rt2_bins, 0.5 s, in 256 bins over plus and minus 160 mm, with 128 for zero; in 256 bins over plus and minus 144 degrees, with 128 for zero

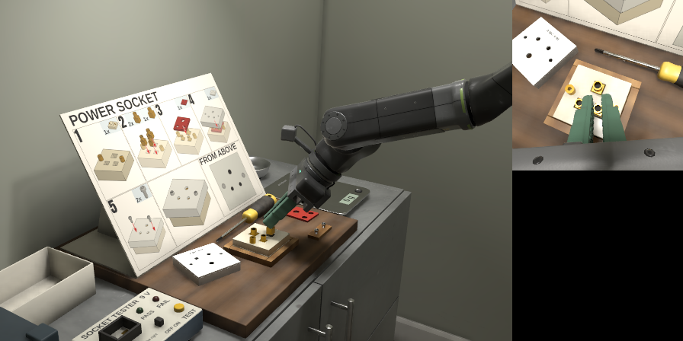R 661 262 84, 45 45 -77, 71 -70 0, 8. Camera -58 892 550, 72 -59 -36, -63 -78 1

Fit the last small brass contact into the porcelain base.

0 128 128 122 128 128 128 255
